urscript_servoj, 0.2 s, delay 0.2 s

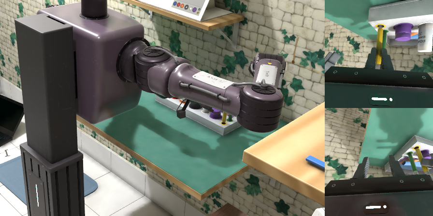R joints 99 87 -101 120 -57 -5 97, 484 -322 120, 46 21 -86, -42 91 0, 47. L joints 50 9 -90 104 21 -75 55, 479 -169 105, 79 -32 -53, 38 93 1, 13. Torso joints 699. Base. Camera -694 -990 852, 64 61 -48, 71 -71 5
servoj([1.7206, 1.5220, -1.7682, 2.1010, -0.9993, -0.0959, 1.6877]) # right
rq_move(146) # right
servoj([0.8761, 0.1633, -1.5624, 1.8172, 0.3735, -1.3122, 0.9514]) # left
rq_move(226) # left
set_torso([0.699])
set_base([0.000, 0.000, 0.0000])

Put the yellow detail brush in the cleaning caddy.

servoj([0.8781, 0.1589, -1.5760, 1.8045, 0.3812, -1.3042, 0.9569]) # left
rq_move(255) # left
